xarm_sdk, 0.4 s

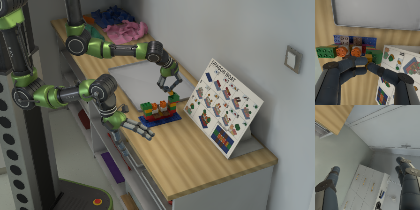R 560 -268 1074, 75 -7 -66, 66 -5 75, 126, tips 0 -75 146, 12 74 147, -12 74 147. L 480 350 912, 3 2 -100, 74 67 3, 0, tips 0 9 129, 12 -8 131, -12 -8 131. Base. Camera 1057 -1452 2106, -28 78 -56, 94 33 0
right.set_servo_cartesian([559.9, -268.0, 1073.7, 131.5, 0.3, 85.2])
right.set_gripper_position(850)
right.move_thumb(0.0, -74.9, 145.6)
right.move_index(11.5, 73.7, 146.7)
right.move_middle(-11.5, 73.7, 146.7)
left.set_servo_cartesian([479.7, 349.8, 911.8, 178.2, 0.3, 132.1])
left.set_gripper_position(0)
left.move_thumb(0.0, 8.6, 129.3)
left.move_index(11.5, -8.4, 130.6)
left.move_middle(-11.5, -7.9, 130.5)
base.move(0.0, 0.0, 0.0)

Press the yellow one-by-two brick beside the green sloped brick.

right.set_servo_cartesian([560.0, -268.0, 1073.6, 131.4, 0.4, 85.2])
right.move_index(11.5, 73.6, 146.8)
right.move_middle(-11.5, 73.6, 146.7)
left.set_servo_cartesian([480.7, 351.5, 898.9, 178.0, 0.3, 132.1])
left.move_thumb(0.0, 4.6, 126.2)
left.move_index(11.5, -5.3, 128.7)
left.move_middle(-11.5, -5.5, 128.9)
